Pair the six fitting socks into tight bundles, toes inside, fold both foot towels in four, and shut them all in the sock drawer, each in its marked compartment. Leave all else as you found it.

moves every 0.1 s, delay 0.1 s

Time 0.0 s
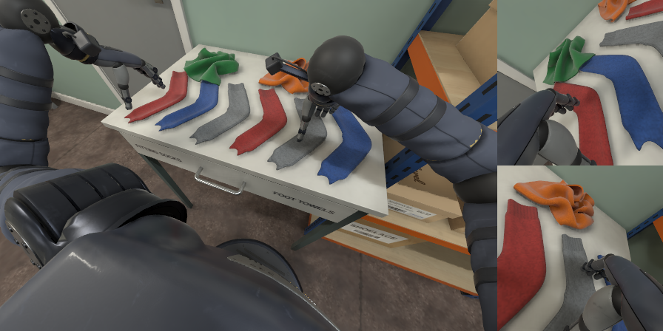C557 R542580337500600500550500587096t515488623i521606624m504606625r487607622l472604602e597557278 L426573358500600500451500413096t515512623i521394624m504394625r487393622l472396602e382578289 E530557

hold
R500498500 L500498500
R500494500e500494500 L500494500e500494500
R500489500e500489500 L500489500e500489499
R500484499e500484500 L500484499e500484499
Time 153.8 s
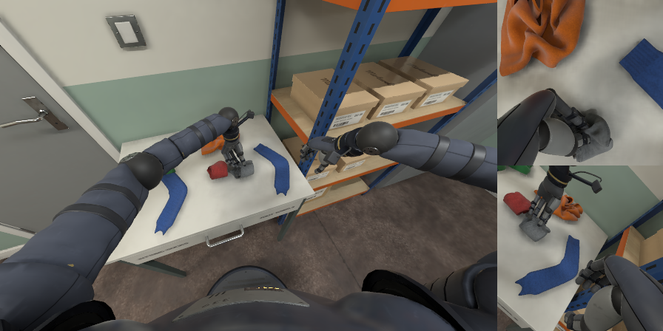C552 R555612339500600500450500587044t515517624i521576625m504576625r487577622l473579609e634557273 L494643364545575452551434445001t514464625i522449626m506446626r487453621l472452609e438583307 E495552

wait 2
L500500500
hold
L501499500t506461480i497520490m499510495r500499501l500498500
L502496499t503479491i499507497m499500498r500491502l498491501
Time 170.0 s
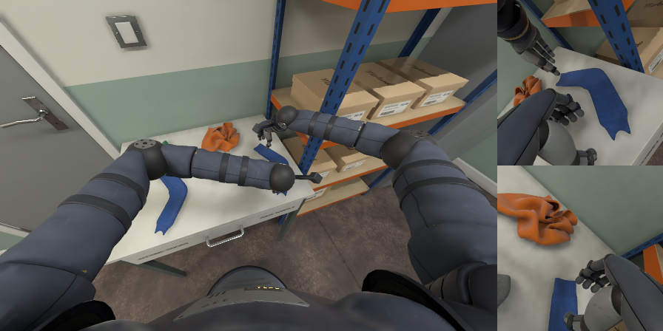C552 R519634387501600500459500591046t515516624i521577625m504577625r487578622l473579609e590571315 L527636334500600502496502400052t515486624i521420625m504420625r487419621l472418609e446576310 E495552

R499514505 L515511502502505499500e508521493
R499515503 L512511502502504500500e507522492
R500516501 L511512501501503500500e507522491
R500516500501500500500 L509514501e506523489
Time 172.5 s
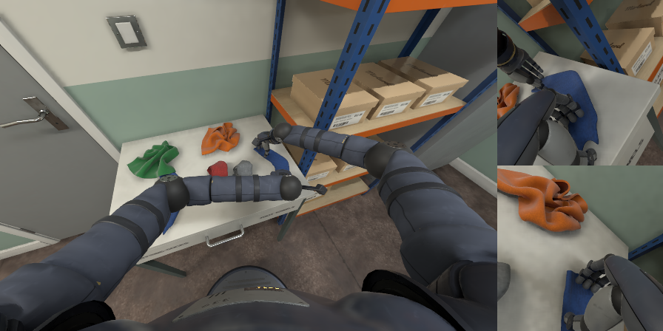C552 R518649389500600501459499591046t515516624i521577625m504577625r487578622l473579609e586579315 L536650336501600503490503401052t515486624i521420625m504420625r487419621l472418609e452596301 E495552

Rm500501500
Rt500501501 Lm501499500
Lm501499501
Rt500505500i500496500m500496500r500495500l500496500 Lt500495500i500505500m500504500r500505500l500506500
R501503499t500505500 L500503502
R501504498t500505500i500495500m500495500r500495500l500496500 L500503503i500505500m500505500r500505500l500506500
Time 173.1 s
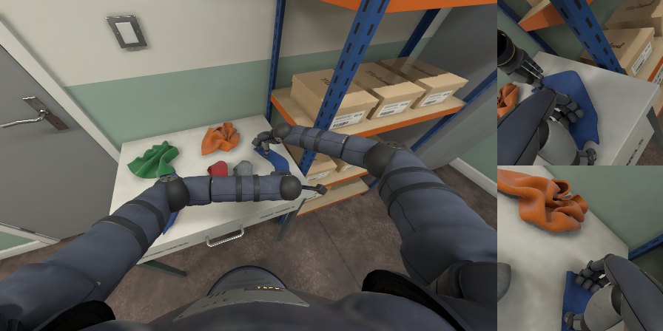C552 R518649389500600501459499591041t515518624i521574625m504574625r487574622l473576609e586579315 L536649336501600503490503401048t515485624i521423625m504423625r487423621l472422609e452596301 E495552

R502503498t500505500i500496500m500496500r500495500l500496500 L500503503t500495500i500505500m500505500r500505500l500506500
R502503498t501505500i500496500m500496500r500495500l500496500 L499503503m500505500r500505500l500506500
R502504499t501505500i500496500m500496500r500495500l500495500 L499503504t501495500i500504500m500505500r500504500l500506500
R502504498t500505500i500496500m500496500r500495500l500495500 L499503504t501495500i500504500m500504500r500504500l500505500
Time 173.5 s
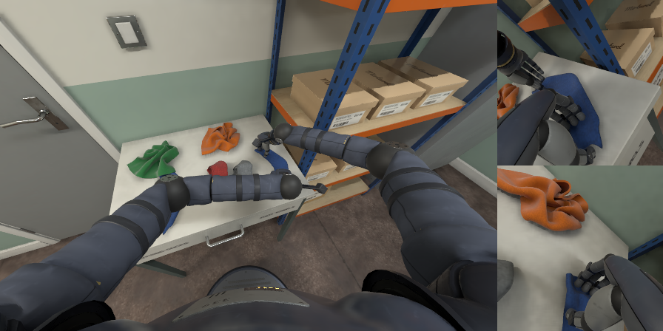C552 R519649388500600501459499591032t515522625i521569625m504569625r487568622l473571609e587579314 L536649337501600503489503401040t515483624i521428625m504429625r487429621l472430609e453596301 E495552

Rt500505500i500496500m500496500r500495500l500495500 L499503504i500504500m500504500r500504500l500505500
R502504498t500505500i500496500m500496500r500495500l500495500 L499503504t500495500i500504500m500504500r500504500l500505500
R502504498t501506500i500496500m500496500r500495500l500495500 L500503504t500494500i500504500m500504500r500504500l501505500
R502503498t501506500i500496500m500496500r500495500l500495500 L500503504i500504500m500504500r500504500l501505500
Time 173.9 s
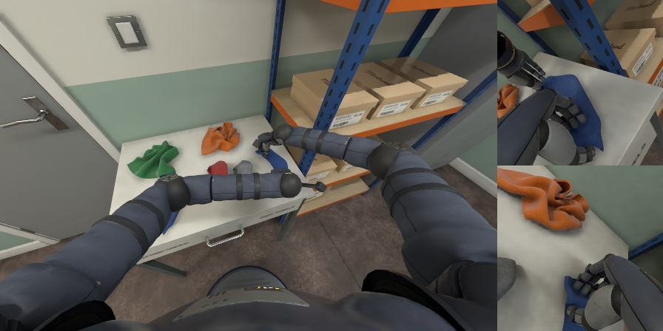C552 R519649387500600501459499591022t514527625i521564625m504564625r487561622l472564609e588579314 L536649338501600503490503401032t515480625i521433625m504434625r487434621l472436609e453596301 E495552

R502504498t501506499i500496500m500496500r500495500l500495500 L499503504t500494500i500504500m500504500r500504500l500504500
Rt500506499i500495500m500496500r500495500l500494500 L499504504t500493500i500504500m500504500r500504500l500504500
R501504499t500505500i500495500m500496500r500494500l500494500 L499504504t500493500i500505500m500504500r500504500l500504500
R502504498t500504500i500495500m500496500r500494500l500494500 L499504504t500492499i500505500m500504500r500504500l500504500
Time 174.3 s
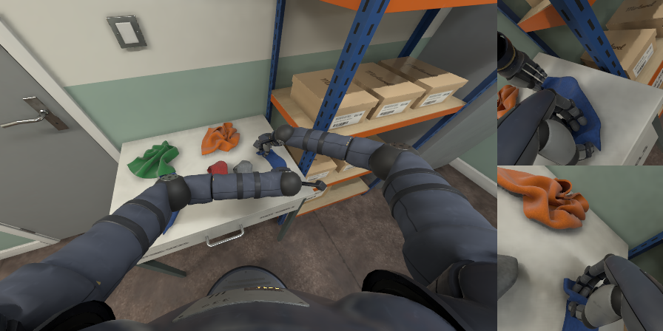C552 R519649386499600501459499591010t515534624i521558625m504559625r487555622l472557609e589579314 L537649339501600502489503401022t515475625i521438625m504439625r487439621l472442609e453595302 E495552

R502504498t500504500i500495500m500496500r500494500l500494500 L499504505t500492499i500505500m500504500r500504500l500504500
R502504498t500505500i500495500m500496500r500494500l500494500 L500504504t500493500i500505500m500504501r500504500l500505500
R502504498t500505500i500495500m500496500 L500503503t500495500i500505500m500504500r500505500l500505500
R502504498t500505500i500494499m500495500 L499503503t500495500i500505500m500504500r500505500l500505500
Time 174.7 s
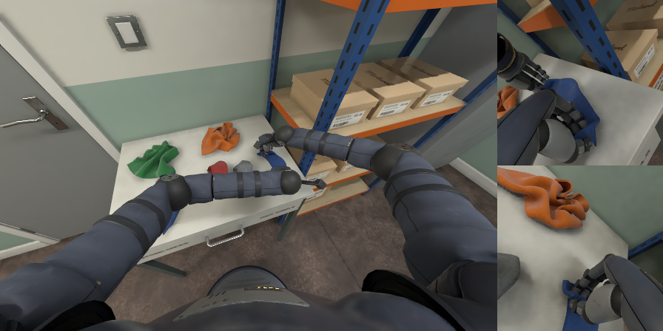C552 R520649385499600501459499591001t514537625i521554626m504554625r487547622l472550610e590579313 L537649341501600503490503401008t515467625i521444625m504445625r487445621l472448609e453595302 E495552

Rt501506500i500493499m500495500 L499504503t500494500i500505500m500505500r500505500
Rt501507500i500495499m500495500 L499504503t500494500i500505500r500505500
Rt501504499i500496499 Lt500494500i500505499m500504500r500505500
Rt502519493i499489496m500494497 L499504501t500492499i500505498m500505500
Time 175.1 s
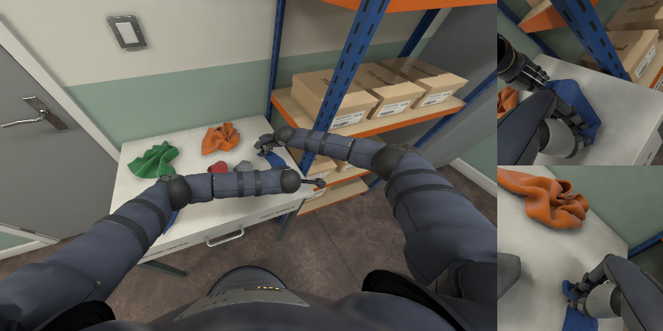C552 R520649385499600501459498591000t514538626i522552626m504552627r487547622l472549609e590579313 L537649342501600503490503401001t515464626i521448626m504449625r487451622l472451609e454595302 E495552

Rt504533485i498482492m501491494 Lt500493499i500503499m500501500
Rt506542478i497477489m501488493 L499504501t502480493i499511496m500504498
Lt504467485i498518492m501507495
Ri498476489 Lt506459478i497523489m501510494
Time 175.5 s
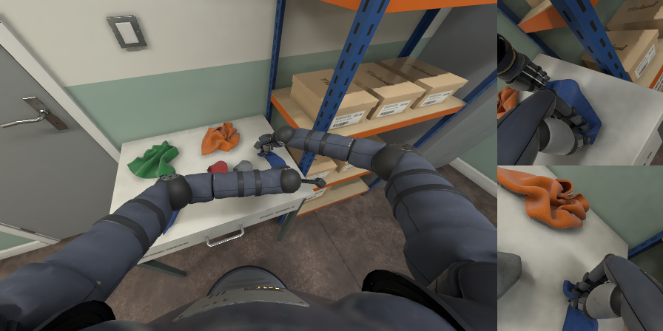C552 R520649385499600501459499591000t514540625i521552626m502550625r487547622l472549609e590579313 L537649342501600503490503401000t514463626i521449626m504450625r487453622l472451609e454595302 E495552

hold
Rm503490495
Rt506540479
R501503500 L499503501
R501498500 L499497501m501511495
R501491500 L499491501
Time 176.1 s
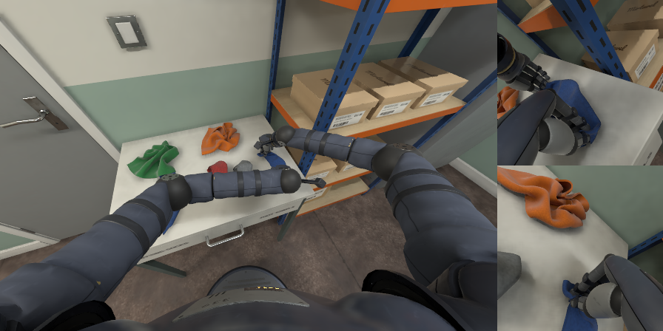C552 R520649385499600501459499591000t514540625i522552626m502550625r487547622l472549609e590578313 L537649341501600503490503401000t514462625i522449626m504450625r487453622l472451609e453595302 E495552

R500485501 L499485500m500511494
R498481500 L498481499
R497480499 L497480499
R497480499 L497481499
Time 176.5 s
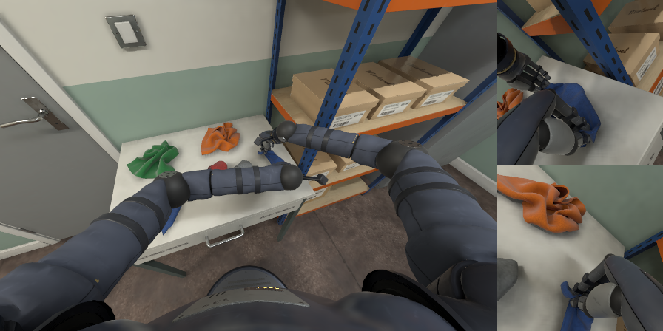C552 R520643384500600501459499591000t514540625i522552626m502550625r487547622l472549609e592575313 L536642341501600503490503401000t514462625i522449626m504450625r487453622l472451609e452592303 E495552

R496480500 L497480500
R496480500 L496479499e496489506
R495479499 L495480498
R493479498 L493480499
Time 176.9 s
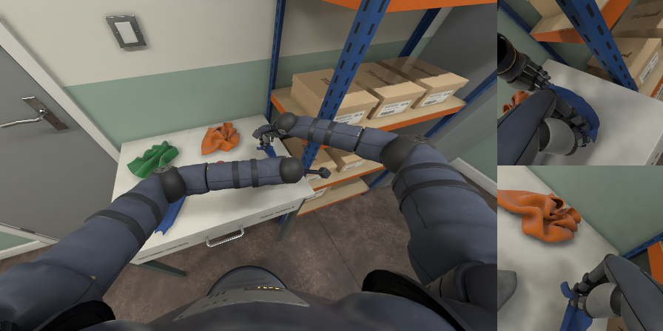C552 R518634384500600501459499591000t514540625i522552626m502550625r487547622l472549609e592571314 L534634341501600503490503401000t514462625i522449626m504450625r487453622l472451609e450588305 E495552

R492480498 L492481498e492486507
R490481499 L491481498e490478510
R490483499 L491482497e490481508
R490484498 L491484497e491490504
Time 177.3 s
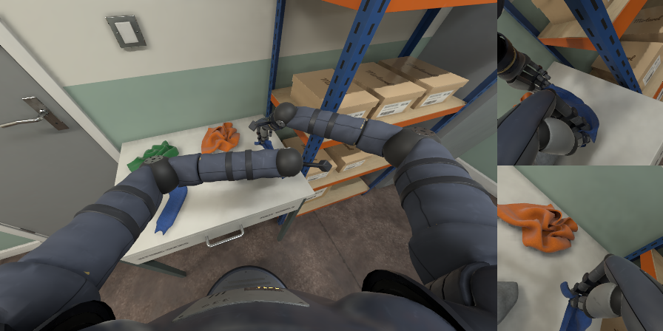C552 R514625384499600501459499591000t514540625i522552626m502550625r487547622l472549609e591567315 L531625340501600503490503401000t514462625i522449626m504450625r487453622l472451609e446581308 E495552

R490486498 L491485497
R491487498 L491487498
R495492499 L494492499
R498497500
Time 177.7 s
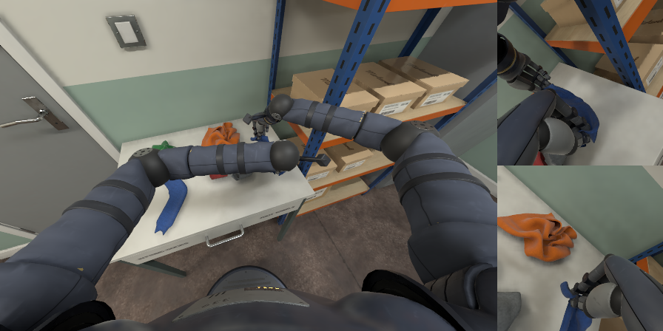C552 R510619383500600501459499591000t514540625i522552626m502550625r487547622l472549609e589565317 L527619339501600503490503401000t514462625i522449626m504450625r487453622l472451609e443579309 E495552

hold
hold
hold
hold
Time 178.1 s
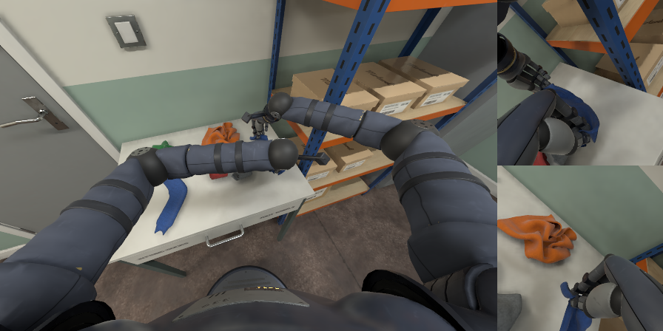C552 R510619383500600501459499591000t514540625i522552626m502550625r487547622l472549609e589565317 L527619339501600503490503401000t514461625i522449626m504450625r487453622l472451609e443579309 E495552

R499499500
R497496499500501500500 L497496499500501500500
R495491499500502500500 L494491498500502500500
R492488498500502500500 L492488498500502500500
R491487498500502500500 L491487499500502500500
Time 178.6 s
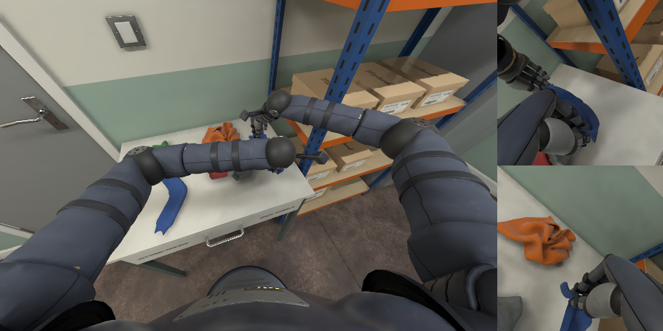C552 R508615382499600501461499592000t514540625i522552626m502550625r487547622l472549609e587563317 L525616338501600503488503401000t514461625i522449626m504450625r487453622l472451609e440578309 E495552

R492488498500502500500 L492487499500503500500
R493490499500502500500 L494490499
R496494500 L497495499
L499498499
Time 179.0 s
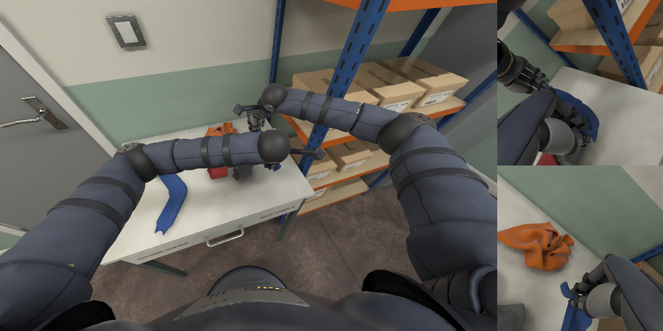C552 R505611382500600501463499593000t514540625i522552626m502550625r487547622l472549609e585562319 L522611338501600503485503401000t514461625i522449626m504450625r487453622l472451609e438576310 E495552

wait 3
R500500499
hold
B500500504
B500500517
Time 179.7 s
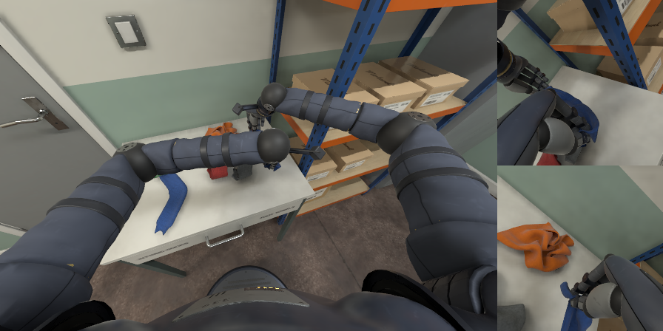C552 R505611382499600501463499593000t514540625i522552626m502550625r487547622l472549609e585562319 L522611338501600503485503401000t514461625i522449626m504450625r487453622l472451609e437576310 E495552

B500500534
R497500500 L497500501 B500500549
R496500500 B500500560
R497500500 B500500566
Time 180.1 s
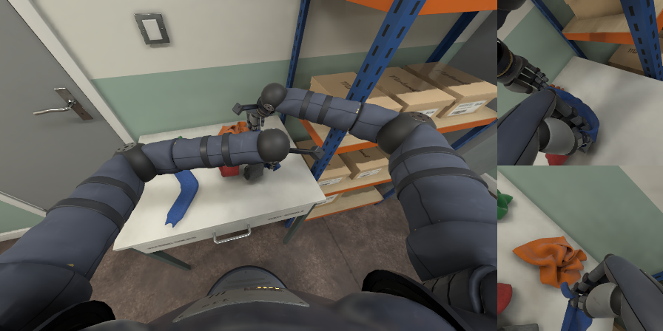C552 R505611382499600501463499593000t514540625i522552626m502550625r487547622l472549609e585562319 L522611338500600503485503401000t514461625i522449626m504450625r487453622l472451609e437576309 E495552

L499499499 B500500567
B500500563
Lt506461479 B500500555
B500500543
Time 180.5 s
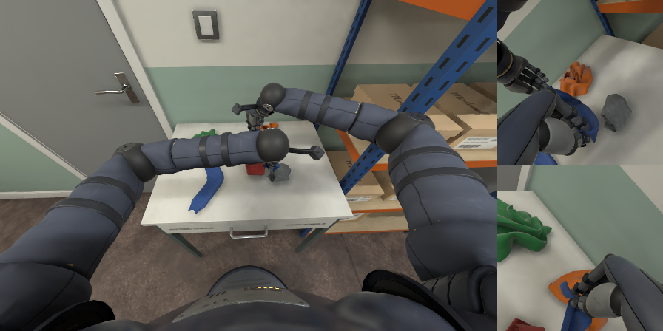C552 R505611382500600501463499593000t514541625i522552626m502550625r487547622l472549609e585562319 L521611338501600503485503401000t514461625i522449626m504450625r487453622l472451609e437576309 E495552

B500500528
R502499500 L502500499 B500500512
R503499500 L503500499
hold
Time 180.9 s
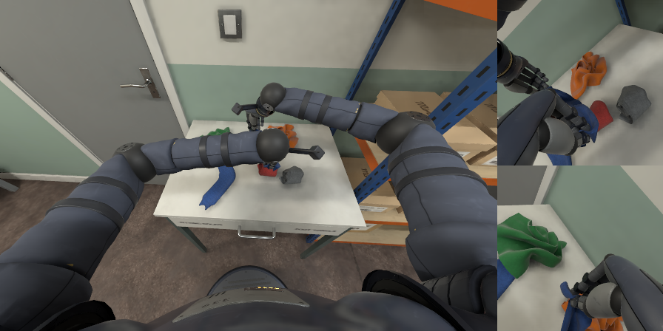C552 R505611382500600501463499593000t514541625i522552626m502550625r487547622l472549609e585561319 L522611338501600503485503401000t514461625i522449626m504450625r487453622l472451609e437576310 E495552

L501500500
hold
hold
hold
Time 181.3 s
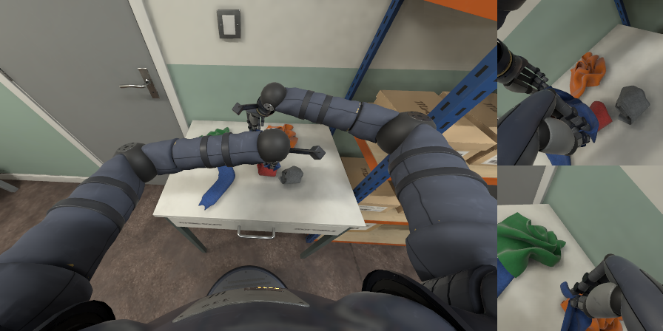C552 R505611382500600501463499593000t514541625i522552626m502550625r487547622l472549609e585561319 L522611338501600503485503401000t514461625i522449626m504450625r487453622l472451609e438576309 E495552

R496500498500501500500 L491500497500501500500
R490500496500503500500 L482500494500503500500
R486500494500503500500 L477500492500503500500
R485500494500503500500 L476500492500503500500
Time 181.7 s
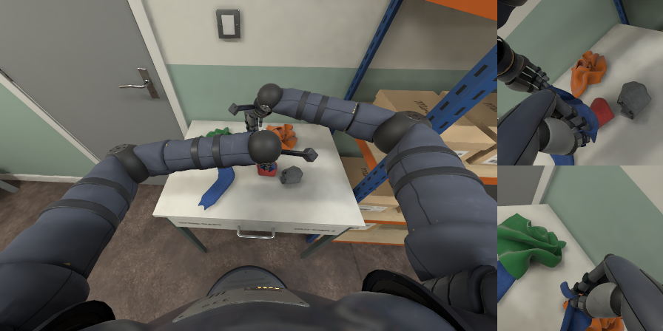C552 R502611381499600501466499594000t514541625i522552626m502550625r487547622l472549609e582562319 L516611336501600503482503402000t514461625i522449626m504450625r487453622l472451609e430577308 E495552

R487500495500503500500 L477501493500504500500
R488501495500504500500 L478501493499504500500
R487501494500504500500 L477501493499504500500
R486501494500504500500 L476502492500504500500e472497491
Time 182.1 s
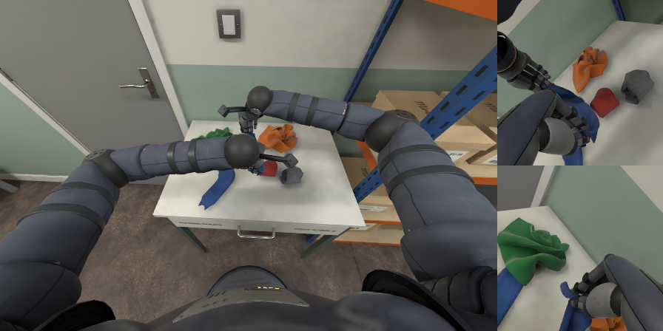C552 R496612378499600501472499596000t514541625i522552626m502550625r487547622l472549609e577562321 L505612333501600502476503403000t514461625i522449626m504450625r487453622l472451609e419578305 E495552

R485502494500504500500 L476502492500504500500
R487502495500504499500 L476502493500504500500
R487502495500504500500 L477502493500504500500
R487503495500504500500 L478503493499504500500
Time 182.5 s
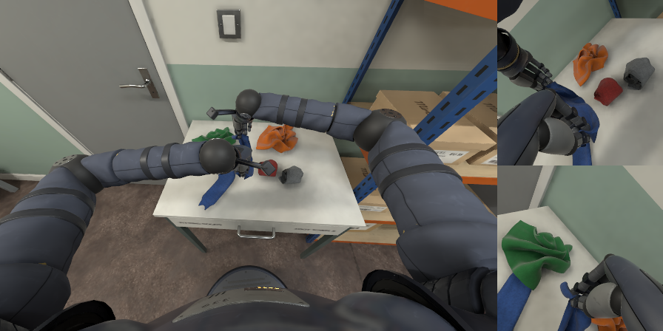C552 R490612376500600501478499597000t514541625i522552626m502550625r487547622l472549609e572562322 L495612329501600503470503405000t514461625i522449626m504450625r487453622l472451609e407577299 E495552

R487504495501504500500 L478504494499505500500
R487503496501505500500 L479504494500505500500
R487504496500505500500 L480503494500504500500
R488504496500505500500 L481504495500504500500
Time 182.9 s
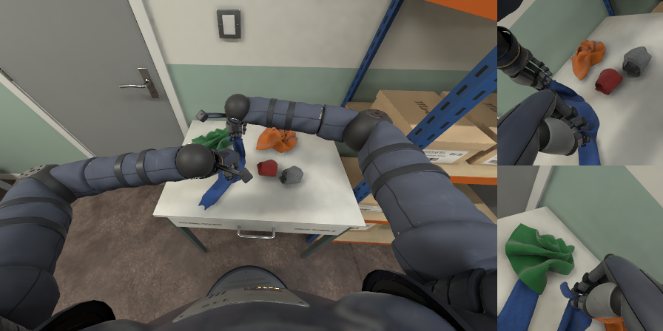C552 R484614374500600501486499599000t514541625i522552626m502550625r487547622l472549609e566563323 L485614326502600502463503407000t514461625i522449626m504450625r487453622l472451609e396577292 E495552

R489505497500505500500 L482505496500505500500
R489505497500504500500 L483505496500505500500e480494484
R489505497500504500500 L484505496500505500500
R490506498500505500500 L486506497500505500500
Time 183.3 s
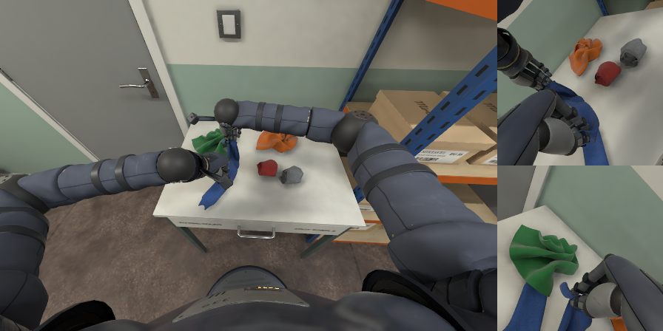C552 R479616373500600501492499600000t514541625i522552626m502550625r487547622l472549609e560564323 L478616325502600503457503410000t514461625i522449626m504450625r487453622l472451609e387575285 E495552

R491506498500505500500 L487507498499505500500
R492507499500505500500 L488507498500504500500
R492507499500504500500 L490507499500503500500
R493508500501503500500 L492508499500503500500
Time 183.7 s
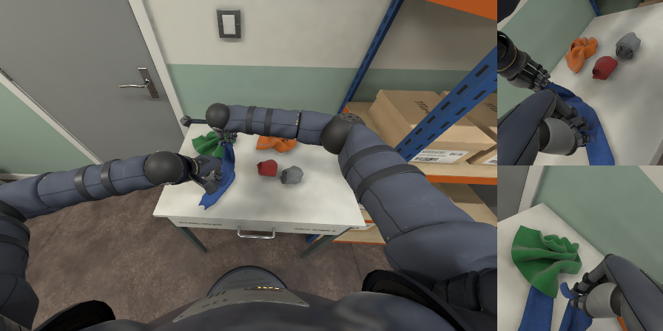C552 R476619372500600501499499600000t514541625i522552626m502550626r487547622l472549609e554566323 L473619324502600502451503413000t514461625i522449626m504450625r487453622l472451609e382574279 E495552

R494512500 L493512500
R494517500 L494517500
R494520500 L495520500
R495521500 L495521500
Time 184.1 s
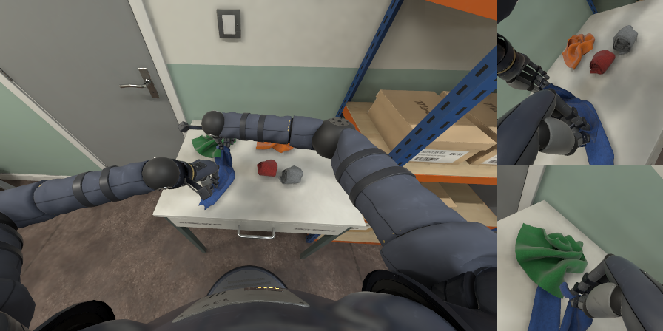C552 R473626372500600502500498600000t514541625i522552626m502550626r487547622l472549609e550569322 L470626324502600502450503413000t514461625i522449626m504450625r487453622l472451609e380577275 E495552

R496520500 L495520500
R496518500 L495518500
R495516500 L496517500
R495515500 L495515500
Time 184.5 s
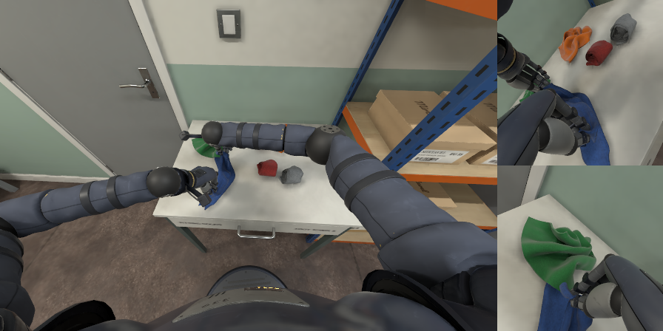C552 R470635372500600502500498600000t514541625i522552626m502550626r487547622l472549609e547573321 L468635324502600502450503413000t514461625i522449626m504450625r487453622l472451609e380580273 E495552

R495515500 L495515500
R496513500 L496513500
R498507500 L498508500
R499502500 L499502500
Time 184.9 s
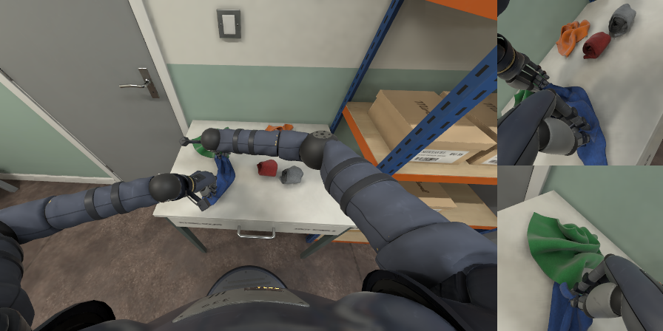C552 R469640372500600502500498600000t514541625i522552626m502550626r487547622l472549609e545576319 L467640324502600502450503413000t514461625i522449626m504450625r487453622l472451609e379582271 E495552

R500500500
hold
hold
R500502500 L499502500
R498505500 L498505500
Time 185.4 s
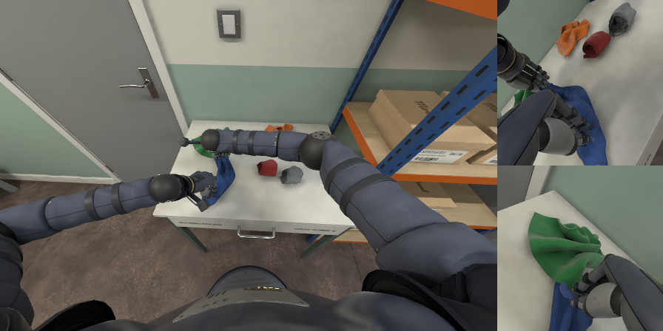C552 R469640372500600502500498600000t514541625i522552626m502550626r487547622l472549609e544576319 L466640324502600502450503413000t514461625i522449626m504450625r487453622l472451609e379582270 E495552

R497507499 L497507500e499498499
R497507499 L496508500
R497507499499500500500 L496508500500501500500
R497507499 L496508500
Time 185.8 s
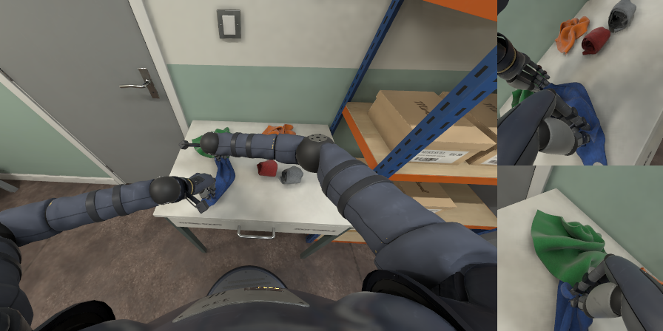C552 R468644372500600501500499600000t514541625i522552626m502550626r487547622l472549609e542578319 L465644324502600502450503414000t514461625i522449626m504450625r487453622l472451609e379582269 E495552

R497507499 L496507500
R497508500 L496507500
R497507500 L497507500
R498505499 L498506500
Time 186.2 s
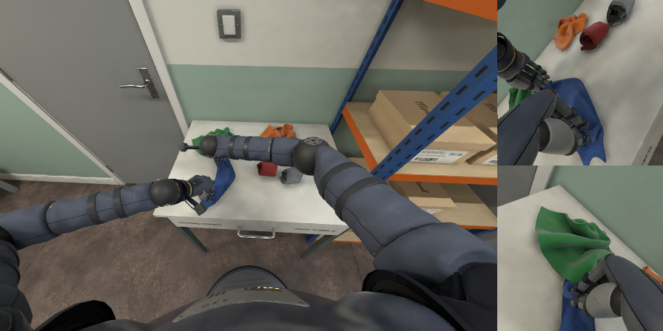C552 R466647372500600501500499600000t514541625i522552626m502550626r487547622l472549609e540579318 L463647324502600502449503414000t514461625i522449626m504450625r487453622l472451609e378583268 E495552

R499503500
L499501500
hold
hold
Rr500501500 L500500499t506462480
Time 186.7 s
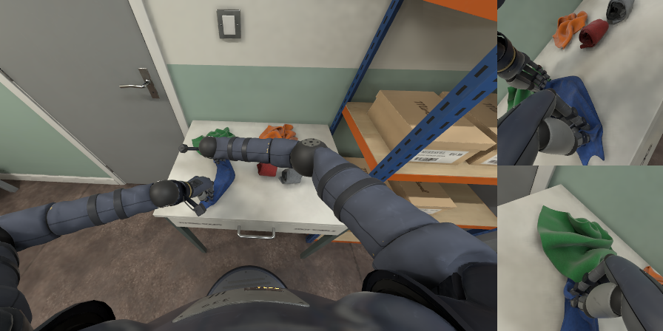C552 R466648372500600501500499600000t514541625i522552626m502550626r487547622l472549609e539579317 L463648325502600502449503414000t514461625i522449626m504450625r487453622l472451609e378583268 E495552

R500499501t504527488i498486494m503496497r500506500l499505501 L499500498t504475489i498511495m501501498r499492502l498493502
R500499502t502502497i499506500m502511500r499515501l498513501 L499500497t501503498i500487501m500485501r499479502l498478502
Rt501484499i498517499m501518500r499522500l499520500 L499500497t501525500i499476500m500475500r500473500l500470500
R499500501t500479500i498518499m501514500r500517500l501519499 L499500498t501531500i500473499m500478500r500475499
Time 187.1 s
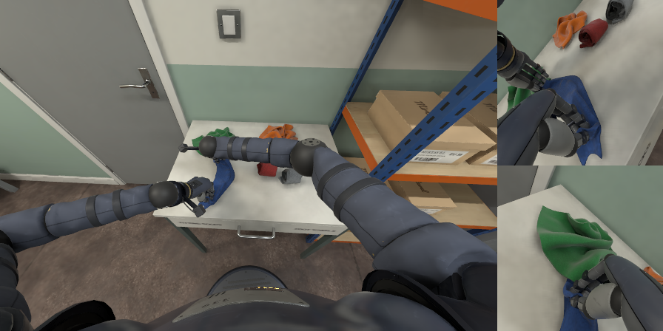C552 R466647372500600501500499600006t515539624i522559626m503560625r486561622l470562610e539579317 L462648324502600502449503414015t515466624i521437627m504436626r486433623l470430611e378583267 E495552

R499499502t500481500i499515499m501512500r501510499l502511499 L499500498501499500500t500523500m500485499r501486498
Rt500493500i500506500l502505499 L499500498t500508499i500492499m500491500r501493499l502494499
R500499501i500501500m500503500 L499499498t500501500
R500500501i500499500r500501500 L499499498
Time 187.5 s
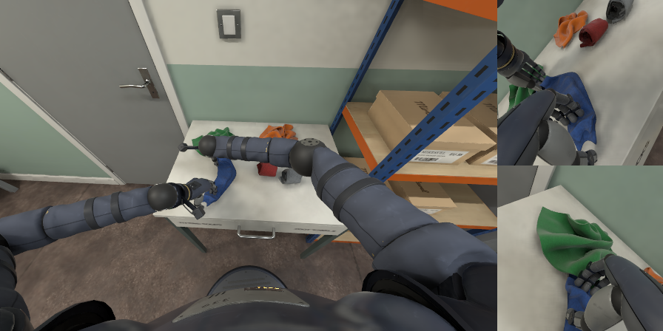C552 R466647373500600501500499600035t515522624i521572625m504571625r487571622l473574609e539579317 L462648323502600503450504413055t515488624i521418625m504419625r488419622l473417609e377583266 E495552

R500500502 L499500498
R500500502 L498500498
R500499501 L498500497
R500499501 L499500497
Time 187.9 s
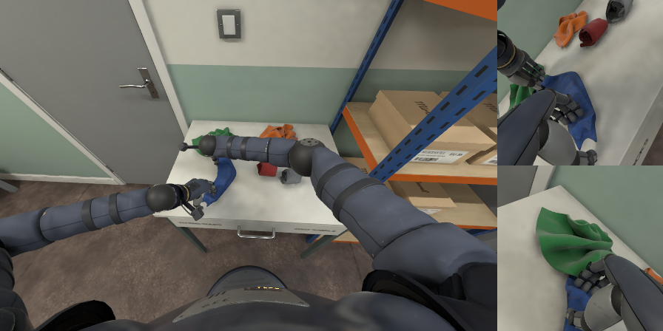C552 R465647373500600501500499600035t515522624i521572625m504571625r487572622l473574609e538579317 L461648322502600503450504413055t515488624i521418625m504418626r488418622l473416609e377583265 E495552

R500499502 L500500497501500499500
L499500498
R499499501 L499500498
R499499501 L499500498
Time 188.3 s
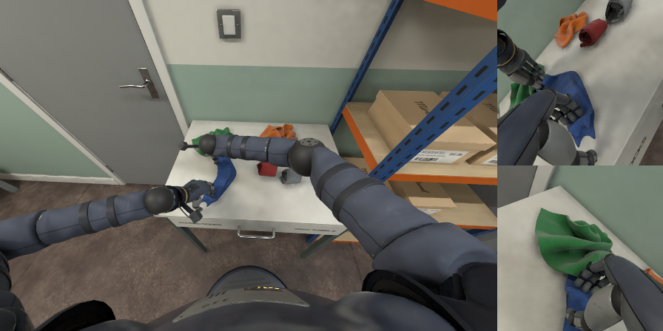C552 R465647374500600501500499600035t515522624i521572625m504571625r487572622l473574609e538579317 L461648321503600504450505413055t515488624i521418625m504418626r488418622l473416609e376583263 E495552

R500500502 L499500498
R500500501
hold
hold
hold
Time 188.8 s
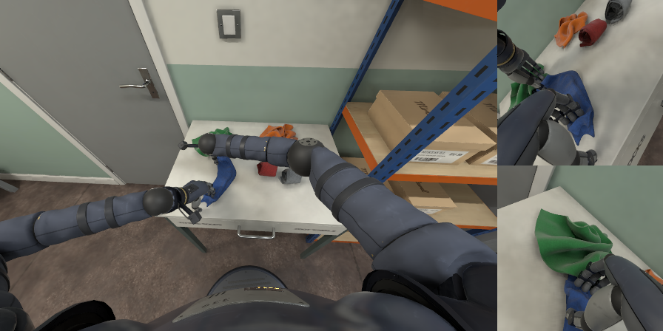C552 R465647375500600501500499600035t515522624i521572625m504571625r487572622l473574609e537579317 L460648320503600504450505413055t515488624i521418625m504418626r488418622l473416609e376583263 E495552

R500489499e504499501
R500479499
R501475499 L500499499
R501476498
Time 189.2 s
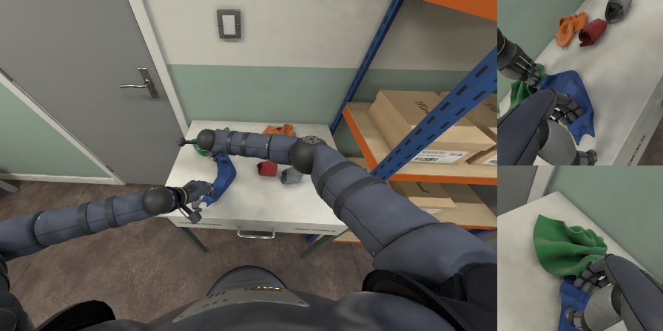C552 R465640374500600501500499600034t515522624i521572625m504571625r487572622l473574609e539576318 L460648320503600504450505413055t515488624i521418625m504418626r488418622l473416609e376582263 E495552

R500477497 L500500500
R500479497
R504481496500499500500
R509483494
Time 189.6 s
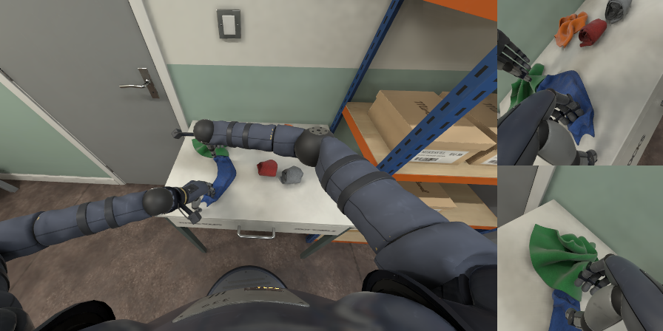C552 R466630373500600501499499600034t515522624i521572625m504571625r487572622l473574609e543572320 L460648320503600504450505413055t515488624i521418625m504418626r488418622l473416609e376582263 E495552

R515484492500499500500
R521485490499499500500
R527486488499498500500
R531486487
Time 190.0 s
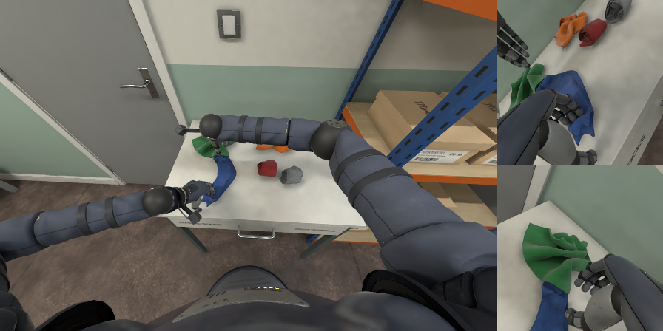C552 R475624368500600501497499600034t515522624i521572625m504571625r487572622l473574609e554568322 L460648320503600504450505413055t515488624i521418625m504418626r488418622l473416609e376582263 E495552

R534487486499498500500
R535489485
R534491485499499499500
R532492485499498499500e535499494
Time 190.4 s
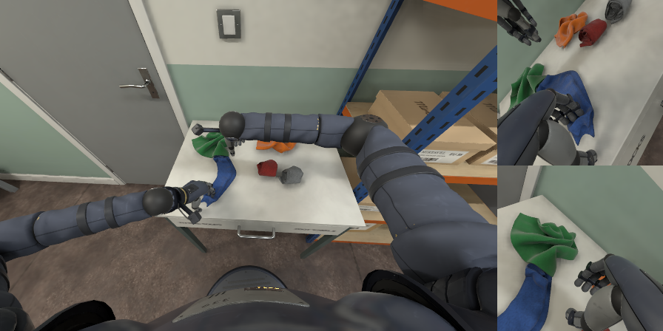C552 R489619362500600501495499600034t515522624i521572625m504571625r487572622l473574609e571565322 L460648320503600504450505413055t515488624i521418625m504418626r488418622l473416609e375582263 E495552

R530494485
R529495485500499500500
R528495486500498500500
R528495486
